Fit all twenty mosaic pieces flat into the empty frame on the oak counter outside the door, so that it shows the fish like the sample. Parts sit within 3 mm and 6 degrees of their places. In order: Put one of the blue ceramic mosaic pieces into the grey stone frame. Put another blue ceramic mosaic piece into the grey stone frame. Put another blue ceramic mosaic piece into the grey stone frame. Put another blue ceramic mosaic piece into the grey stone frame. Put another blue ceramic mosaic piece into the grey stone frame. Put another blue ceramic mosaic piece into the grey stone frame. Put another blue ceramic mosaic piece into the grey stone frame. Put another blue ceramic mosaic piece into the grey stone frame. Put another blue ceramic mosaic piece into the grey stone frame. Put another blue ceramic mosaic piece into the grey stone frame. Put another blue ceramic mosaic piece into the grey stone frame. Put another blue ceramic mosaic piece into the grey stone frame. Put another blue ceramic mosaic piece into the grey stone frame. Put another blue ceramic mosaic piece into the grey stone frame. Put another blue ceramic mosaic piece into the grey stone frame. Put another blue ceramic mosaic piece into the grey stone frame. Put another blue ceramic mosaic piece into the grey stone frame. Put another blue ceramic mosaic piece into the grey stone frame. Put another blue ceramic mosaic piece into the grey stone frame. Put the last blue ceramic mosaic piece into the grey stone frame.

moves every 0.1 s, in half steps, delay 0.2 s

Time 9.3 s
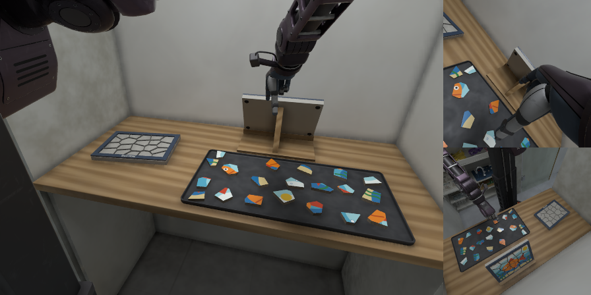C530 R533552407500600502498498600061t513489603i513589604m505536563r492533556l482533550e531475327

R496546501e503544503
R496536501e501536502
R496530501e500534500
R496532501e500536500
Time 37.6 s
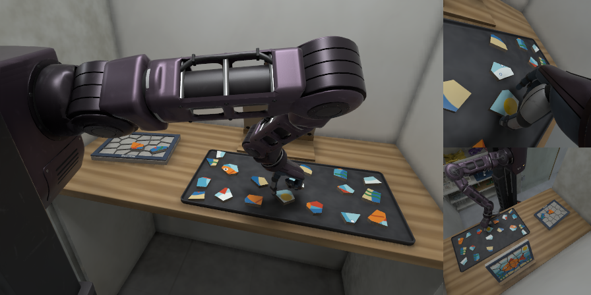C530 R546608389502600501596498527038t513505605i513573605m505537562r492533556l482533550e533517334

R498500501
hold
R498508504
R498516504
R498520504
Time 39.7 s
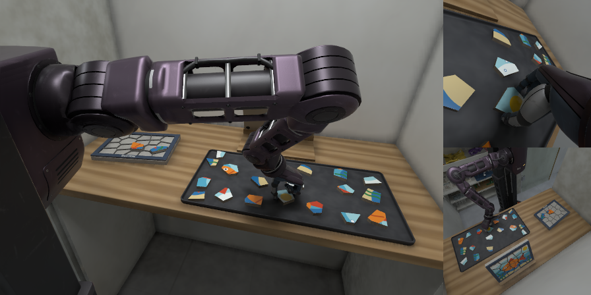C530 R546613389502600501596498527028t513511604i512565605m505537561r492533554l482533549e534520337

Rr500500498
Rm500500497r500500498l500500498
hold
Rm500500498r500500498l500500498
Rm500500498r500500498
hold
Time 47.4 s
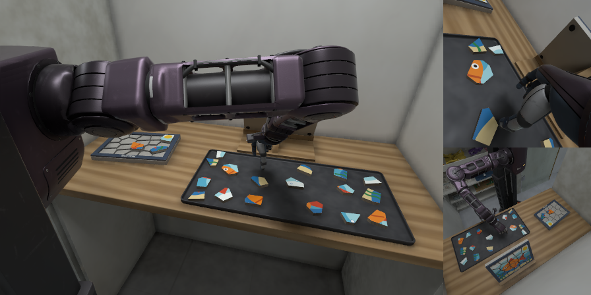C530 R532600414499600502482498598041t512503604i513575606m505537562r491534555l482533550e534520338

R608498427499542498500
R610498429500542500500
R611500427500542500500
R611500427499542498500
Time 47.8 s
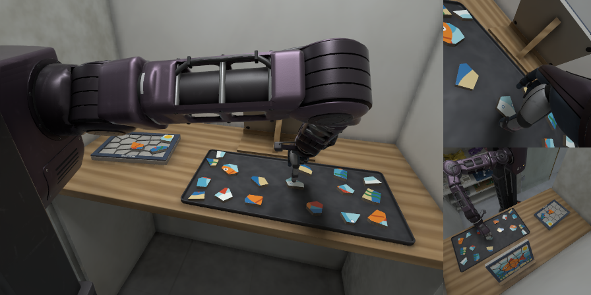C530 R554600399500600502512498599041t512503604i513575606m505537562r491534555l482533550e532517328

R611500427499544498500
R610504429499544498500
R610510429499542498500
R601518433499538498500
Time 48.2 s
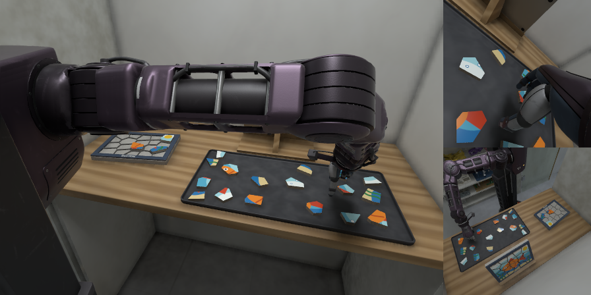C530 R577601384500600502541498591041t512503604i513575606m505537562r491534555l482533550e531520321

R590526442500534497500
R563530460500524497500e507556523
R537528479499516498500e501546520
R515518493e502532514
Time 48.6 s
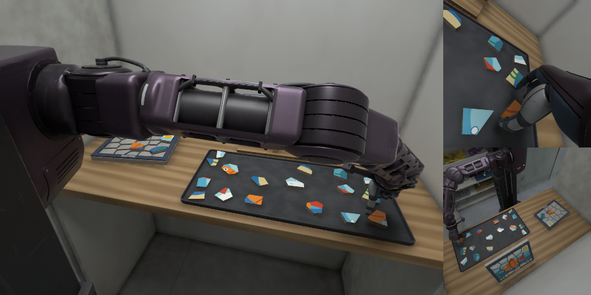C530 R597605371501600502562498578041t512503604i513575606m505537562r491534555l482533550e532528323

hold
hold
hold
hold
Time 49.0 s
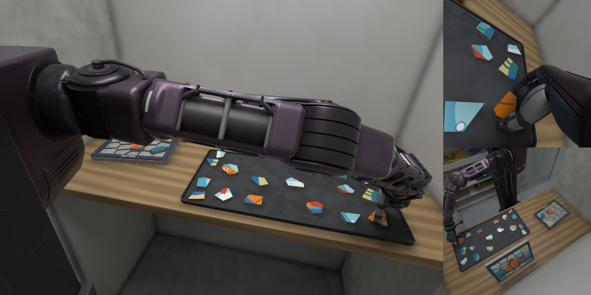C530 R601609369501600502566498575041t512503604i513575606m505537562r491534555l482533550e532535325

hold
R494496502
hold
R496496501
hold
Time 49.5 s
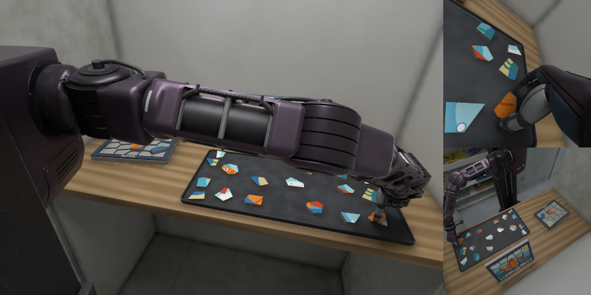C530 R600609369501600502566498575041t512503604i513575606m505537562r491534555l482533550e532534325

hold
R497506500
R497514497
R497518497
R496516498e498526501
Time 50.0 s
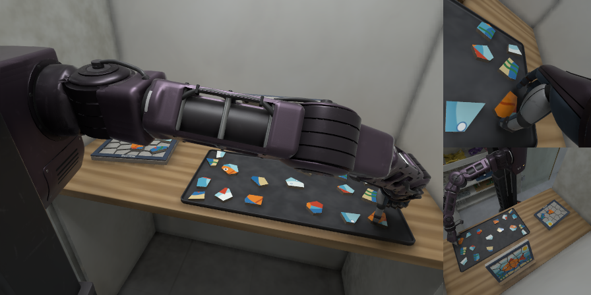C530 R600609369501600502566498575041t512503604i513575606m505537562r491534555l482533550e532534325

R496508501
hold
hold
Rt500505500i500496500
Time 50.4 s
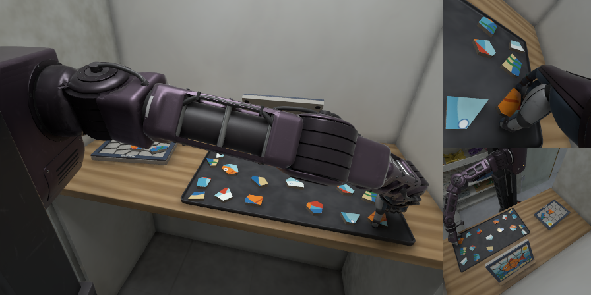C530 R600612369501600502566498575041t512503604i513575606m505537562r491534555l482533550e532538325

hold
Ri500496500
Rt500504500i500496500
Ri500496500
Rt500504500i499495500
Rt500501500i500499500
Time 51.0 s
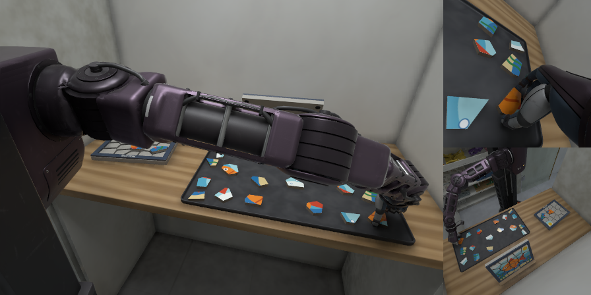C530 R600612369501600502566498575032t512508604i513570606m505537562r491534555l482533550e532538325

Rt500505500i500495500m500500499r500500499l500500499
Rt501510499i501490499m500500497r500500497l500500498
Rt501511499
Rt501512499i501489499m500500497l501500498
Ri501489499m500500497r500500498l501500498
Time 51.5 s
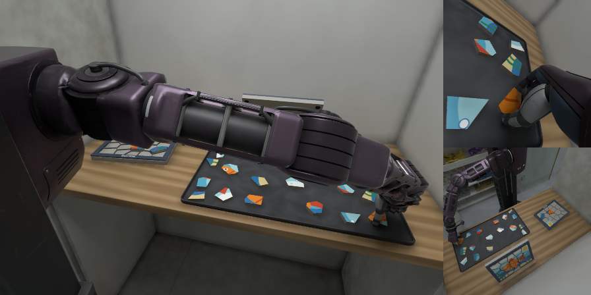C530 R600612369501600502566498575030t512510604i513568606m505537560r491534554l482533548e532538325

Rr500500498
Rm500500497r500500498l500500498
hold
Rt500511499m500500498r500500498l500500498
Rm500500498r500501498
hold
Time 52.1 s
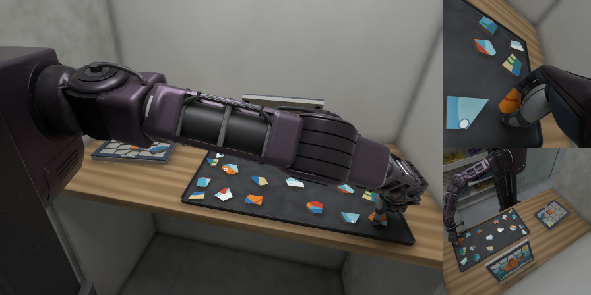C530 R600612369501600502566498575030t513510605i513568605m505537556r492534551l482533546e532538325

R496498498
Rm500501499r500501498l500501499
hold
hold
R497480500
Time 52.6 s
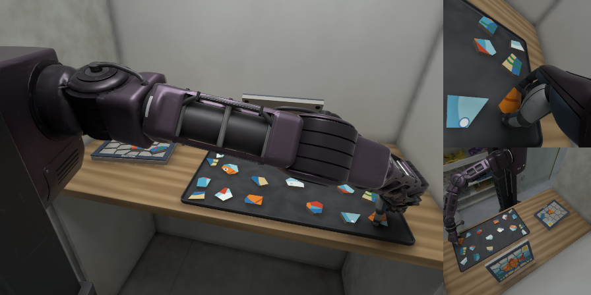C530 R600612368501600502566498575030t512510604i513568606m505537553r492535548l482534543e532538325

R493462504
R474452516500492500500
R450454534500482500500
R420460554500472500500
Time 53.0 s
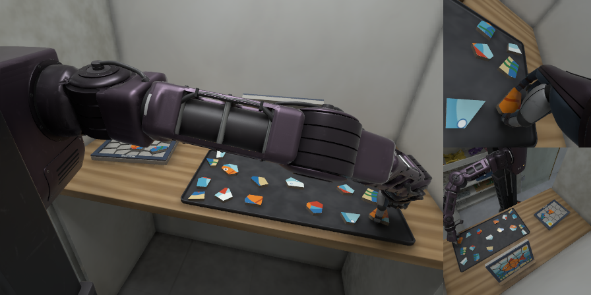C530 R600609368501600502566498575030t512510604i513568606m505538553r492536547l482534543e532536324

R397468571500464500500
R384480577500460500500
R381492579500458500500
R381498576501458502500
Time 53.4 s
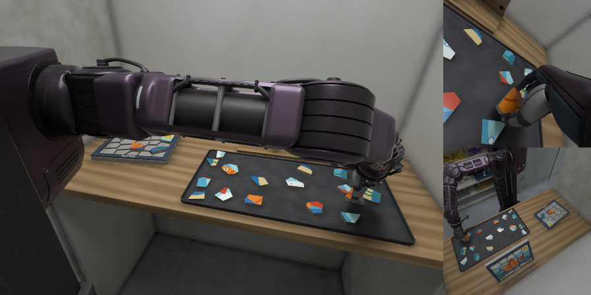C530 R584601380501600502549498587030t512510604i513568606m505538553r492536547l482534543e531526319

R380500578501456502500
R380498575501458502500
R378500576500458500500
R379500573500458500500
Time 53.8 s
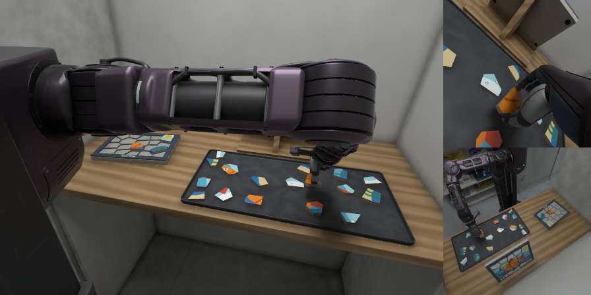C530 R561600395501600502522498598030t512510604i513568606m505538553r492536547l482534543e531521321

R376500573498458501500
R376498570500458503500
R376498570501458502500
R375500569500458500500
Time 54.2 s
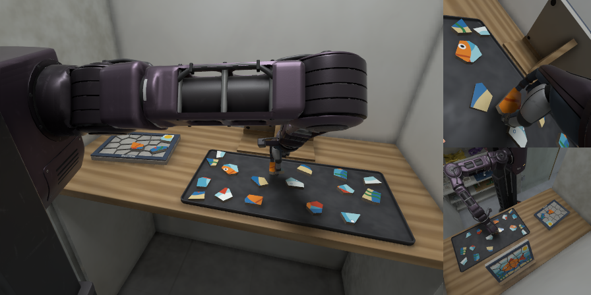C530 R537601409500600501493499600030t512510604i513568606m505538553r492536547l482534543e533520329

R375500566500458500500
R375500566500458500500
R375498566500458500500
R375498563500458500500
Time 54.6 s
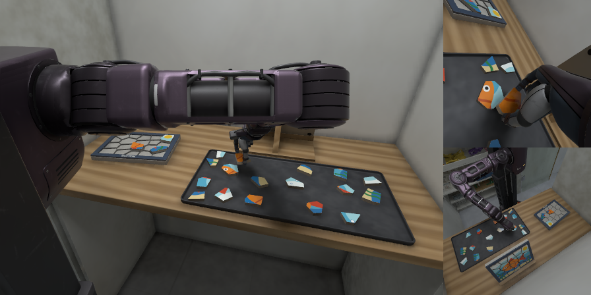C530 R516601421500600501468498595030t512510604i513568606m505538553r492536547l482534543e535526341

R374498562501458502500
R373498560501458502500
R374500559500460500500
R373500557500460500500e454536604
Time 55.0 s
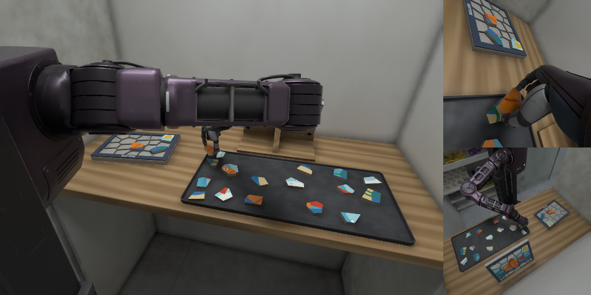C530 R488600435499600501439498579030t512510604i513568606m505538553r492536547l482534543e533535359

R373498557500458500500e444530604
R375498556500458500500e433526604
R373498554500458500500e420524604
R373500552500460500500
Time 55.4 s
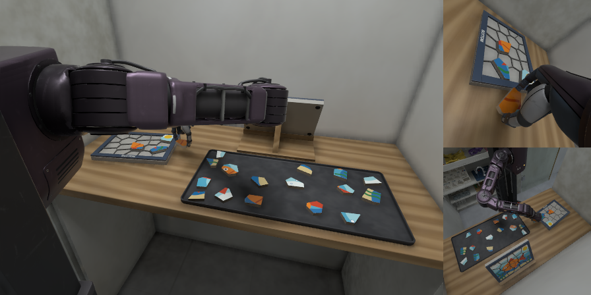C530 R463601447499600500419499558030t512510604i513568606m505538553r492536547l482534543e523543380

R372500550501460502500
R381504545503462500500
R393508540503466500500
R424518528502476499500
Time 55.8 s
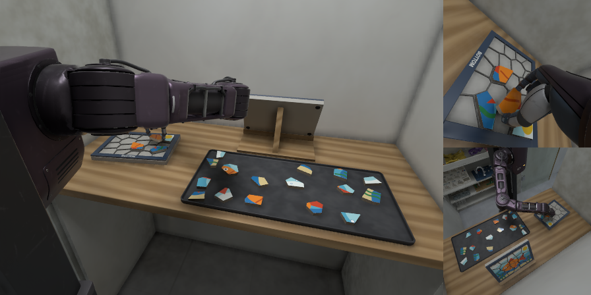C530 R438601458498600499406498533030t512510604i513568606m505538553r492536547l482534543e506548400

R455524515500486500500
R481518505
hold
hold
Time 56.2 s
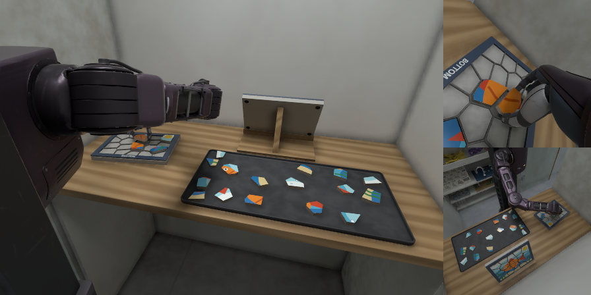C530 R425604463499600499402499519030t512510604i513568606m505538553r492536547l482534543e489551409

hold
R499500498502500499500
hold
R500506497
R500512497501500502500
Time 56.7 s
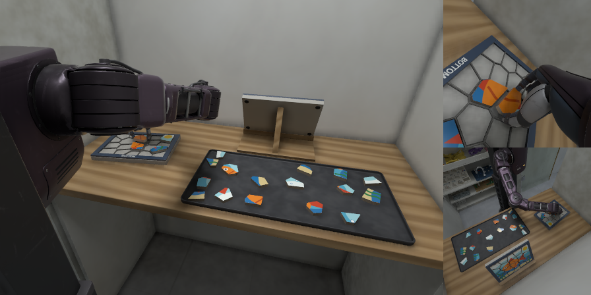C530 R424605463498600500402498518030t512510604i513568606m505538553r492536547l482534543e488552410

R500516497
R499512498t500509499i501491499l500501500
R497506497t500503500i500497500
Rt500499500i500501500l500499500
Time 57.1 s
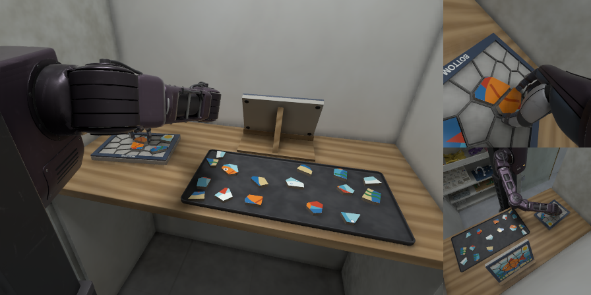C530 R424608463498600500402498518030t512510604i513568606m505538553r492536547l482534543e488554409

Rt500497500i500503500l500499500
Rt500496500i500504500
hold
Rm500499503r500499502l500500502
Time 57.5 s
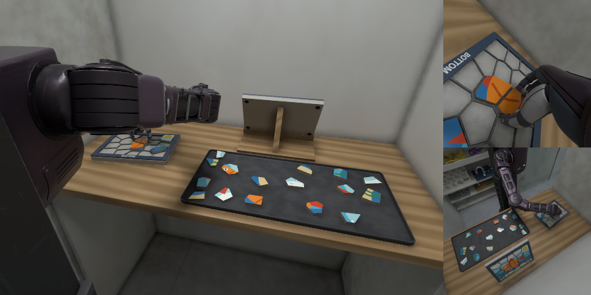C530 R424609463498600500402498518033t512508604i513570606m505538553r492536547l482534543e488554409

Rm500500505r500498505
Rt501500500m500500505r500499505l501499505
Rm500500505r500500503
Rm500499504r500500502l501500502
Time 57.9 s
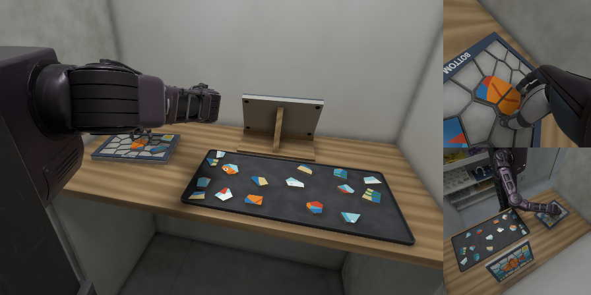C530 R424609463498600500402498518037t512505605i513572606m505537555r492535548l481534544e488554409

Rr500500502l500500501
Rm500500502l500500501
Rr500500502
Rl500500501
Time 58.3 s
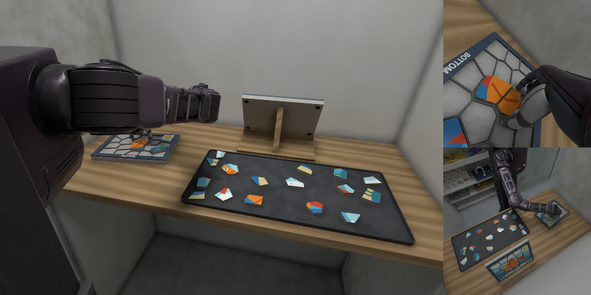C530 R424609463498600500402498518037t513505604i513572606m505536561r492534553l482533548e488554409

Rl500500501
R500500497
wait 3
R499480498
R502464496t500505500i500496500
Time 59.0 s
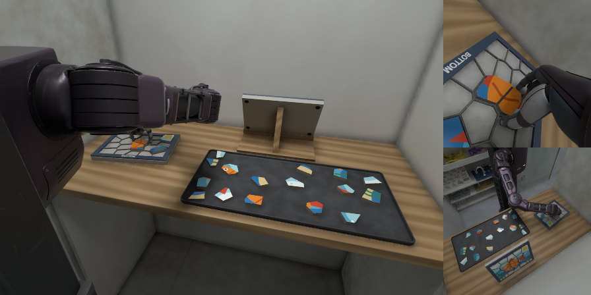C530 R424609463498600500402498518037t513505605i513572606m505537562r492534555l482533550e488554409

R521456488500506500500e538468492
R548464476500514500500i500496500e562470477
R584478460500524500500t500503500
R610492447500532500500t500508499i500493499m500500498r500500498l501500499
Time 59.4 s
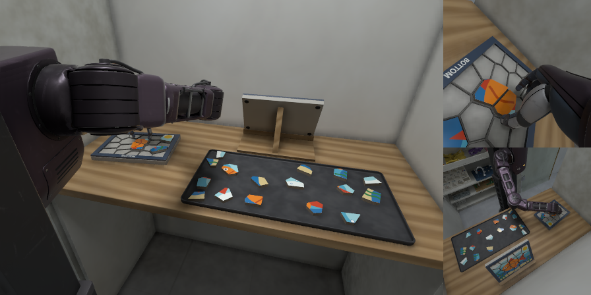C530 R426603462498600500402498520032t513509605i513570606m505537562r492534555l482533550e491551408

R623498441500534500500t500502500i500497500m500500499r500499500l501500500
R620498441500534500500t500499500i500501500m500500501r500500501l500500501
R619500439497534500500m500500501l500500501
R617500438497534500500
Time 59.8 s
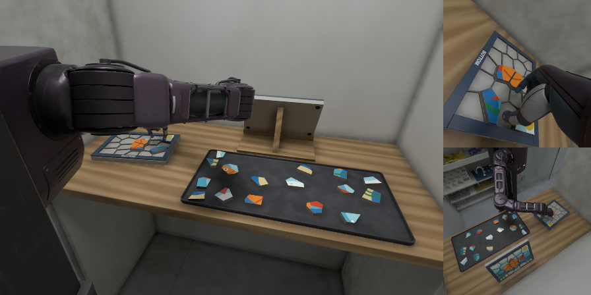C530 R446601453498600502408498539023t513515604i513564605m505537561r492534554l482533549e511547395

R619500436500534500500
R621498435500536500500
R616498433500534500500
R616500433499534498500
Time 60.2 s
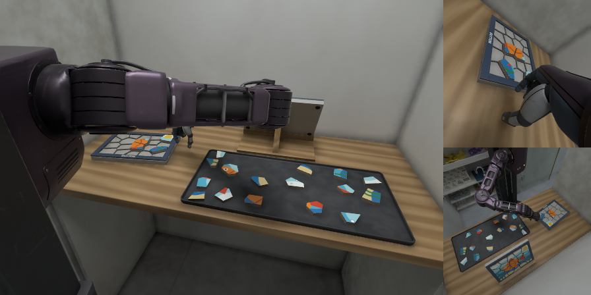C530 R470601441498600502420498559028t513512604i513567605m505537562r492534556l482533550e526542374

R615500432499534498500
R617500431498536501500
R615500429500536500500
R614500430500536500500e500454419
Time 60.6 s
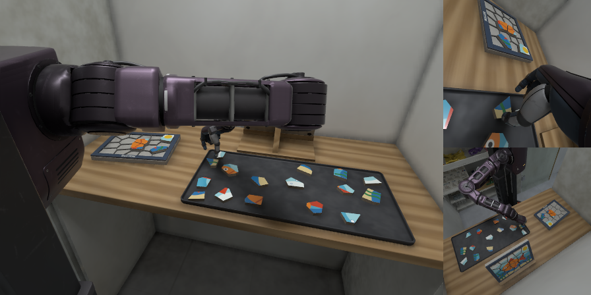C530 R494600427499600502436498577028t513512604i513567605m505537562r492534556l482533550e534532353

R614500430499534498500e495464423
R611500430499534498500e492476431
R613500426499536498500
R612500424500536500500
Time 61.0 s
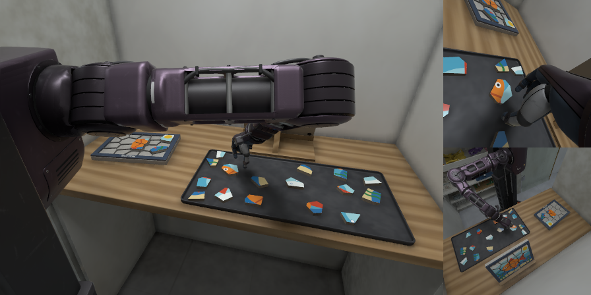C530 R515601415499600503455497589028t513512604i513567605m505537562r492534556l482533550e534523336

R610498426500534500500
R610500423500534500500
R607500423499534498500
R609500421499536498500
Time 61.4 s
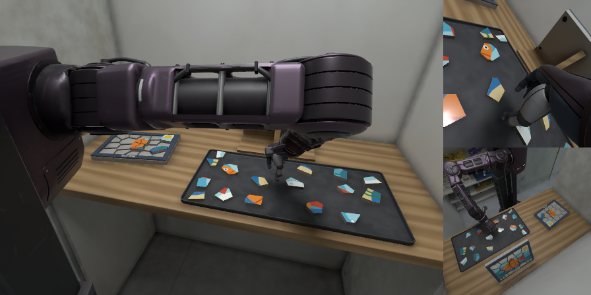C530 R541600398499600503481497598028t513512604i513567605m505537562r492534556l482533550e532520322

R606504421499534498500
R606510421500534500500
R599520425500532500500
R585526434499530498500
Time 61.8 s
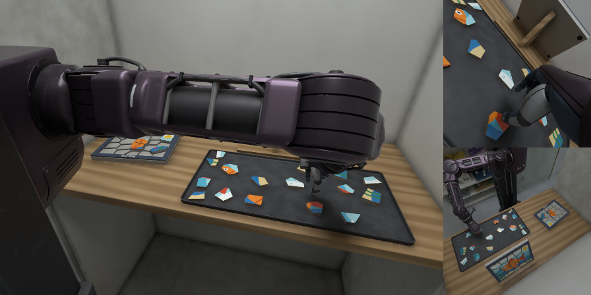C530 R563601382500600503504497600028t513512604i513567605m505537562r492534556l482533550e529524313

R559530453499520498500e502546506
R535528473499512498500
R514518491
hold
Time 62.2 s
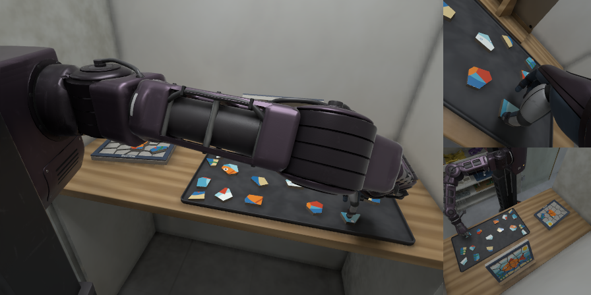C530 R579605370500600503523497597028t513512604i513567605m505537562r492534556l482533550e528532312

R498500501
hold
hold
R498506504
R497514505
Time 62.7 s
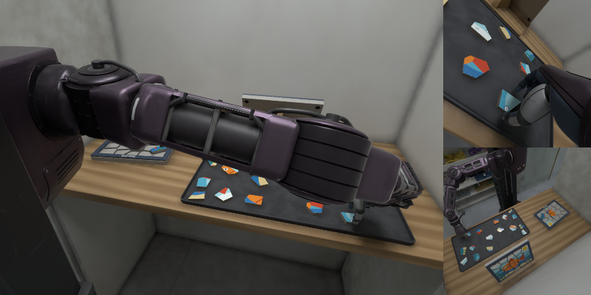C530 R582608367500600503526497597028t513512604i513567605m505537562r492534556l482533550e528534313

R497518505e498524504
R497518503e497526503
Re500520503
hold
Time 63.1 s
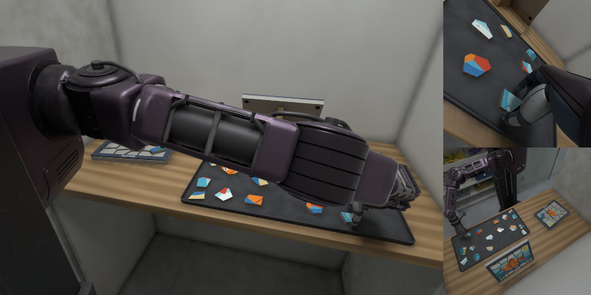C530 R582611368500600503526497597028t513512604i513567605m505537562r492534556l482533550e528536313

hold
Rt500506500i500495500
hold
Ri500495500
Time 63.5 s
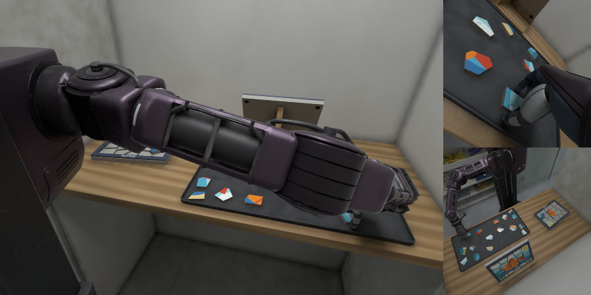C530 R582612368500600503526497597028t513512604i513567605m505537562r492534556l482533550e528539313

Rt500504500i500495500
Rt500504500i500495500
Rt500499500i500499500
Rt500504499i501495499r500500499
R497500500t500509498i501491498m500500497r500500497l500500498
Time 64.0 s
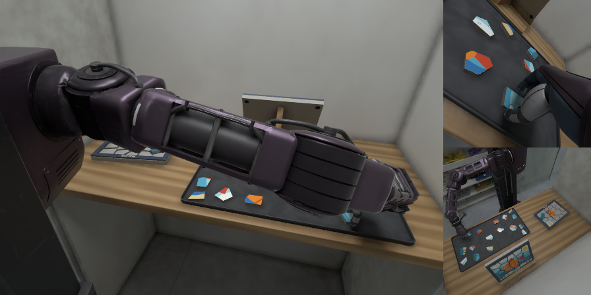C530 R582612368500600503526497597019t513517605i513561606m505537562r492534556l482533550e528539313

Rt501511498i501490498
Rt501511498i501489498m500500497l501500498
Rm500500497r500500498l501500498
Rr500500498
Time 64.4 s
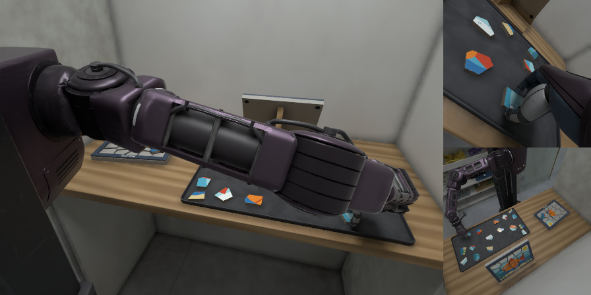C530 R582612368500600503526497597017t513518604i513560605m505537560r492534553l482533549e528539313

Rm500500497r500500498l500500498
hold
Rm500500498r500500498l500500498
Rm500500498r500500498
R498500504
hold
Rm500501499r500501499l500501499
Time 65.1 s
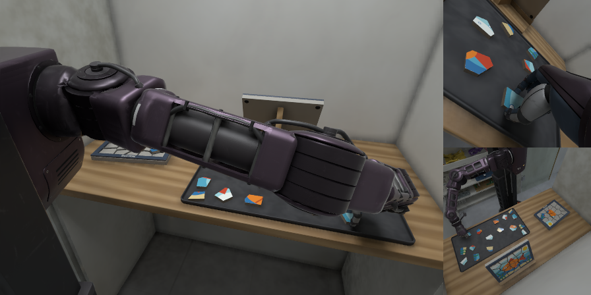C530 R582612368500600503526497597017t513519604i513560605m505537555r492534550l482533545e528539313

hold
R497500503
Rm500500499r499501499l500501499
R497490503
R497472503
R486458512500498500500
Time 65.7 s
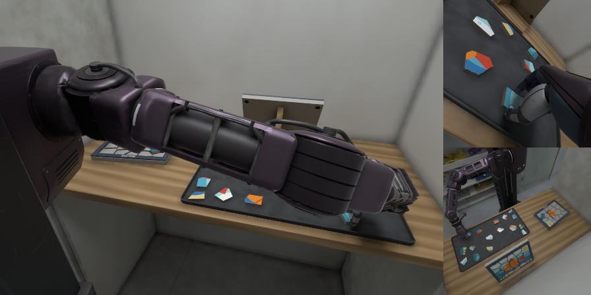C530 R582612368500600503526497597018t513518604i513559605m505538553r492535548l482534543e528539313

R468454527500492500500
R440458550500484500500
R416464571500476500500
R399474585500472500500
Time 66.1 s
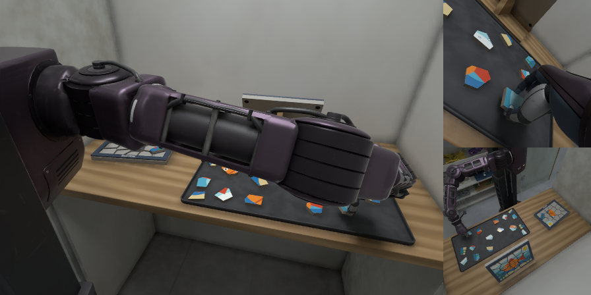C530 R580606370501600503524497597018t513518604i513559605m505538552r491535548l482535543e528533311

R393486587500470500500
R390496587500470500500
R389500586500470500500
R388500584500470503500
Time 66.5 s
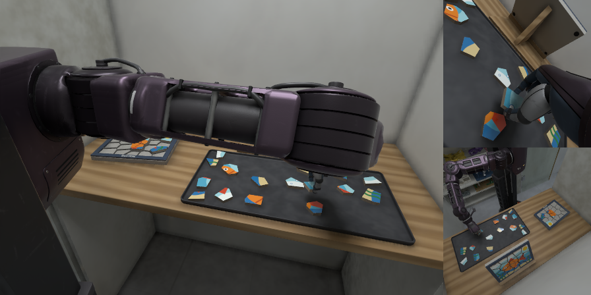C530 R559601387501600502503498600018t513518604i513559605m505538552r491535548l482535543e529526313

R386498582500470503500
R387498580500470500500
R385498578500468500500
R383500575501468502500
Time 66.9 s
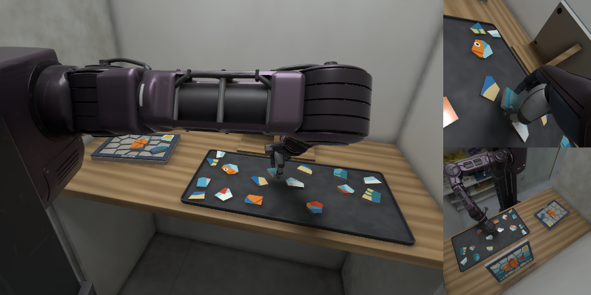C530 R537601404499600502483498598018t513518604i513559605m505538552r491535548l482535543e532523324

R382500574501470502500
R380500572500470500500
R379498571500470500500
R379498568500470500500
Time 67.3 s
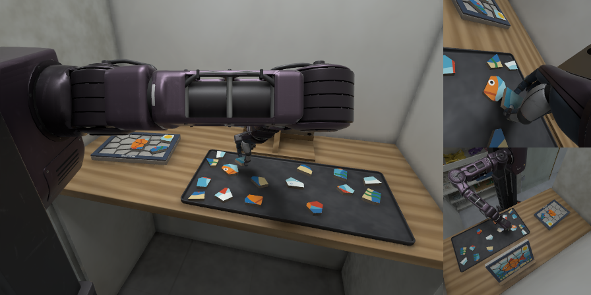C530 R517601417499600502464498593018t513518604i513559605m505538552r491535548l482535543e534525338

R378498566501470502500
R378498563501470502500
R377500562500470500500
R378498561502470499500e461532603
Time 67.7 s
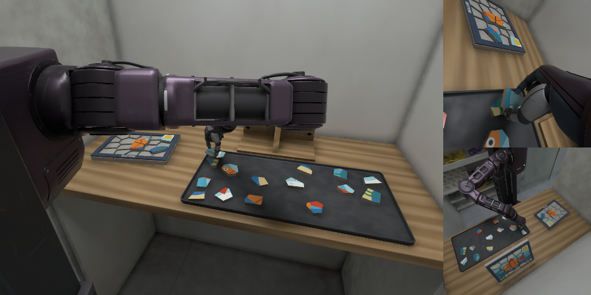C530 R490601432498600501443498582018t513518604i513559605m505538552r491535548l482535543e533533355

R376498557500470500500e451526607
R375498556500470500500
R373500554500468500500
R373498552503470500500
